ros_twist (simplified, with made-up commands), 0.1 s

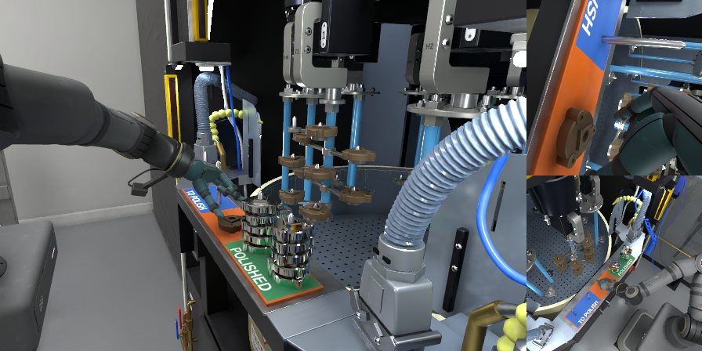R 490 26 922, 48 -53 -70, 74 67 0, 54, tips 13 -7 104, 13 82 106, 5 37 62. Base. Camera 283 -549 1163, 41 86 -29, 90 -43 1

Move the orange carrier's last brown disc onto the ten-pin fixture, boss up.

twist: {linear: {x: 0.004, y: 0.007, z: 0.000}, angular: {x: 0.00, y: 0.00, z: 0.00}}
gripper: {position: 0.053}
thumb: {thumb_x: 0.000, thumb_y: 0.000, thumb_z: 0.000}
index: {index_x: 0.000, index_y: 0.000, index_z: 0.000}
middle: {middle_x: 0.000, middle_y: 0.000, middle_z: 0.000}
cmd_vel: {linear: {x: 0.000, y: 0.000}, angular: {z: 0.00}}
